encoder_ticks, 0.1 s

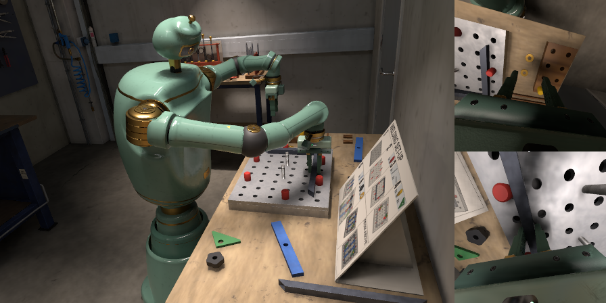R joints 88 -5 -82 59 -141 110 118, 548 57 57, 0 0 -100, -100 1 0, 20. L joints 81 84 -60 133 138 -123 -89, 359 355 171, 0 0 -100, 1 100 0, 50. Torso joints 259. Base. Camera 625 -1079 674, -30 86 -42, 95 28 -10
3048,1993,1110,2716,440,3299,3386,20,2971,2999,1368,3556,3622,644,1037,50,259,0,0,2048

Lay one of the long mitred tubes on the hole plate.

3049,1992,1110,2715,440,3299,3385,10,2971,2999,1368,3556,3622,644,1036,50,259,0,0,2048
